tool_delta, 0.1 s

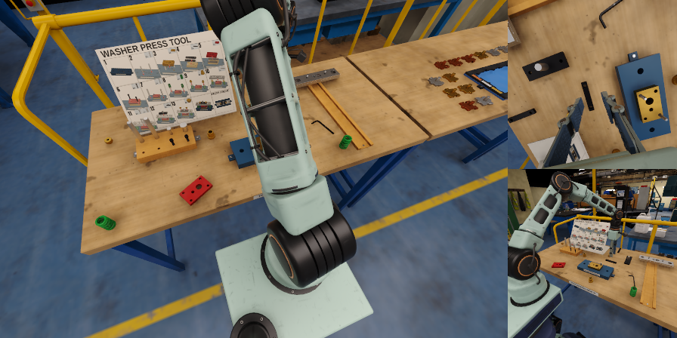R 71 526 644, 0 100 0, 30 0 -96, 43. Base. Camera 625, 0 85 53, 100 0 0

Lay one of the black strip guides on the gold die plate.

R507484529501501501500 B500500500
